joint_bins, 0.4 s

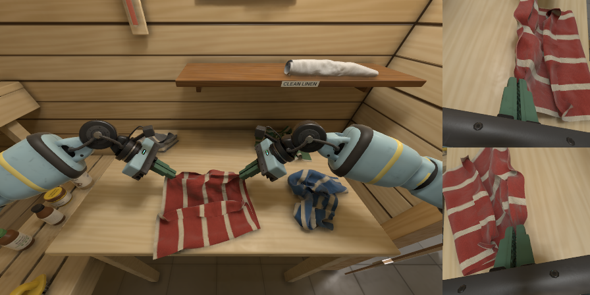R joints 105 44 -77 106 -78 59 -34, 504 -72 888, 1 67 -74, 100 -1 0, 3. L joints 94 52 -62 104 -75 70 -46, 509 159 887, 0 -66 -75, -100 0 0, 2. Torso joints 355. Base. Head 0 42. Camera 216 0 1262, 74 0 -67, 0 -100 0

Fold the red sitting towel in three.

154 132 139 138 147 147 146 0 152 130 140 139 143 148 153 3 129 128 128 128 128 128
